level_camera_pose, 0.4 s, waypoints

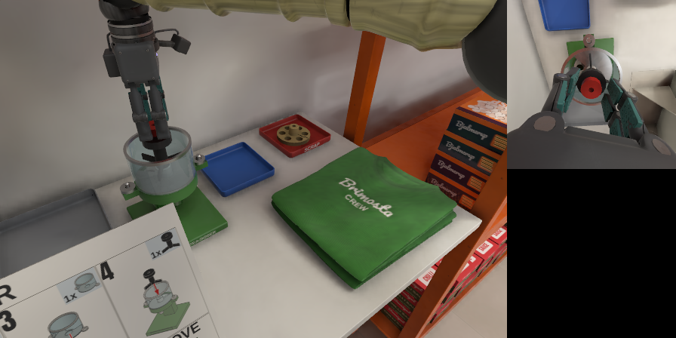R -186 299 511, -1 100 0, 23 0 -97, 50. Base. Camera 558, -1 63 78, 100 2 0
R454575378499600500523500403050 B500500500

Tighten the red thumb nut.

R456566375494599509531510405056
